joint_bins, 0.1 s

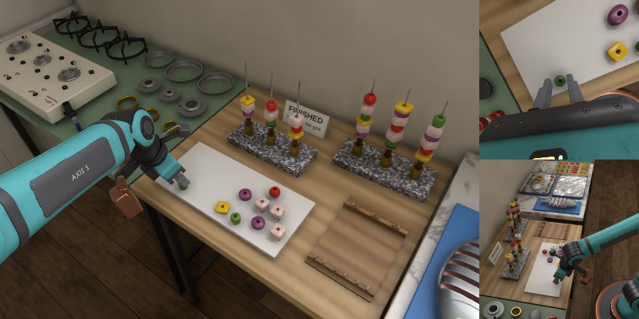R joints -19 -17 128 -16 52 -136, 517 105 51, 34 -10 -93, -29 -96 0, 29. Camera 120 -371 737, 55 41 -73, 54 -84 -6

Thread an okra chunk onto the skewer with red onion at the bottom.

128 129 129 128 126 129 61
